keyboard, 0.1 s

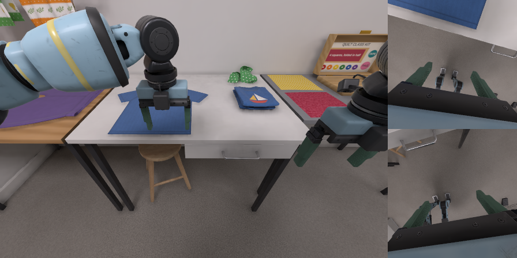R 288 256 201, 0 100 0, 100 0 0, 110. L -71 257 325, 0 100 1, 100 0 1, 93. Base. Head 0 40. Camera 1177, 0 64 77, 100 0 0

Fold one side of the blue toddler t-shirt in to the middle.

L> a14 f1 s2 i1 q1 x40
